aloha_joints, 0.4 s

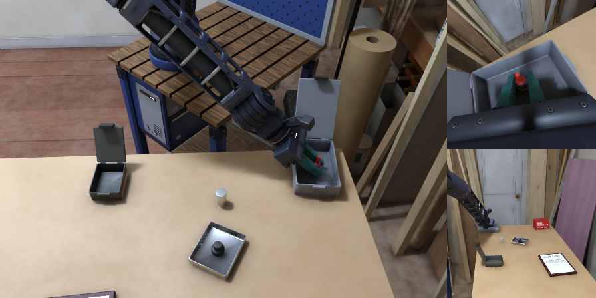R joints -20 50 58 118 17 2 102, 324 626 24, -34 67 -66, 89 46 0, 22. Camera 926 868 718, -51 -47 -72, -68 74 0
[-0.356, 0.870, 1.018, 2.055, 0.295, 0.034, 1.779, 0.20]

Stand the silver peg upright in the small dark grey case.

[-0.351, 0.861, 1.022, 2.056, 0.297, 0.040, 1.782, 0.42]
